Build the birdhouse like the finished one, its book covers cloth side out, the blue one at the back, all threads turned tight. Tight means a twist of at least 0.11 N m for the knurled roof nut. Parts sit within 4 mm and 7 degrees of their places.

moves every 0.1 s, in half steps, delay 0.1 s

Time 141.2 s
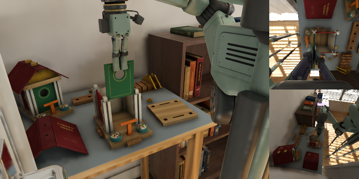C525 R487545399500600500456500590003e566512432

R497504500500494500500
R498506501500494500500
R500504503500500500500
R500504503499506498500
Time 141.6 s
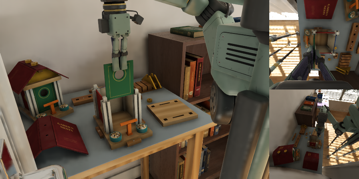C525 R487545399500600500453500588003e566513432

R500504503500508497500
R501504502502502499500
R502504499500494500500
R502504499500492500500
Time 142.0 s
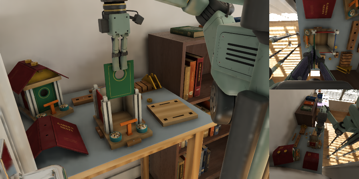C525 R487545400500600500456500590003e566512432

R502504499502498499500
R502504499502504499500
R500504500499506498500
hold
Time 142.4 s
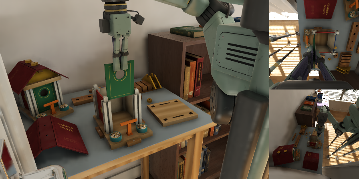C525 R487545400499600500455500589003e567513432

hold
R499504498502500499500
hold
R502504499502502499500
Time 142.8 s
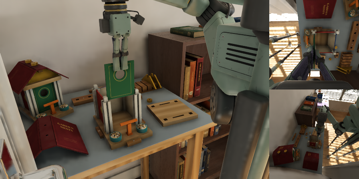C525 R487545400500600500456500590003e567513432

R500504497502500499500
R499504496502494499500
R497504497499492498500
R497504500499496498500
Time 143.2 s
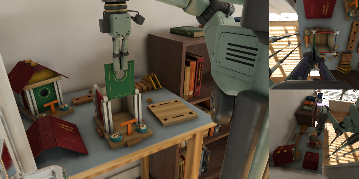C525 R487545399500600501455499589003e567513432

R497506500499504498500
R497504497500508497500
R499504498
R497504503500496500500
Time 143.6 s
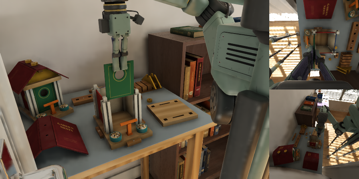C525 R487545399500600500456500590003e566512432

R497504503500492500500
R498504501
R500504503499502498500
R500504503500508500500
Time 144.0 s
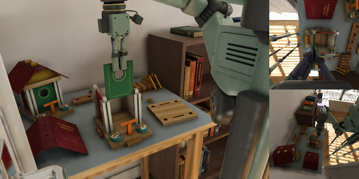C525 R486545399500600500453500588003e565513432

hold
R501504502502498499500
R501504502502494499500
R501504502500494500500
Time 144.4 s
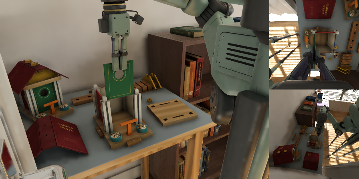C525 R487545400500600500455500589003e566513432

R501504502500500500500
hold
hold
R499498498
